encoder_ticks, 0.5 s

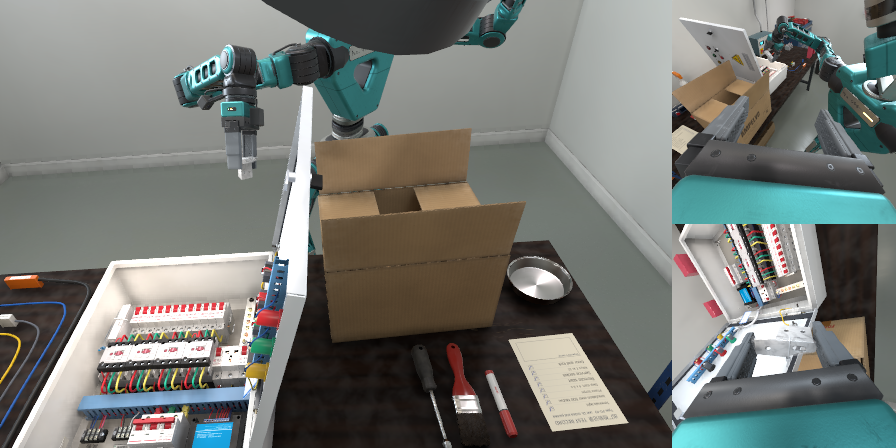R joints 96 117 -70 116 -105 94 139, 261 -606 377, 32 -40 -86, -49 71 -51, 77. L joints 83 35 -33 90 -43 89 -42, 382 88 590, -29 -90 -32, -92 36 -16, 94. Torso joints 212. Camera 976 -1035 837, -56 55 -62, 73 68 -6
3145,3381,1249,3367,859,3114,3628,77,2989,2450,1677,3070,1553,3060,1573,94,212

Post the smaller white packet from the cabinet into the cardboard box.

3256,3429,1334,3499,1056,3096,3724,50,2990,2450,1677,3070,1553,3060,1573,94,212
